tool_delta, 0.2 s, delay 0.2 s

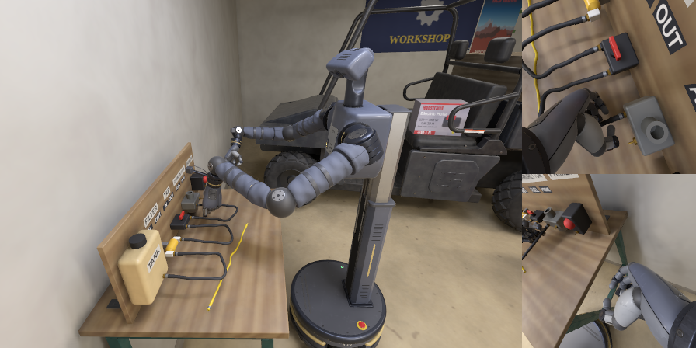R -150 580 1263, 45 64 -62, -88 42 -21, 10, tips 17 29 107, 17 65 108, 7 44 74, -10 40 66, -21 39 60. L -256 594 912, -35 72 60, -2 -64 76, 12, tips 17 -28 107, 17 -66 107, 6 -43 73, -10 -42 64, -22 -39 59. Base. Camera 655, -1 44 90, 100 2 0

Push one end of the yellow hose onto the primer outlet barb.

R500500500500500500501t500500500i500501500m500500500r500500499l500500499 L501500501500500500498t500500500i500502500m500499502r500501501l500500500 B500500500
